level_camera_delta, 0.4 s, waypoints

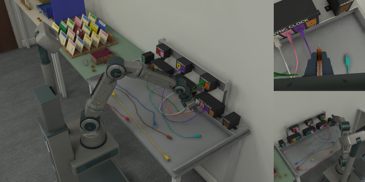R 317 1157 1295, 49 86 11, 23 -1 -97, 9. Base. Camera 1279, -1 62 79, 100 2 0

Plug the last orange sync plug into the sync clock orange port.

R545530510501466500491 B500500500
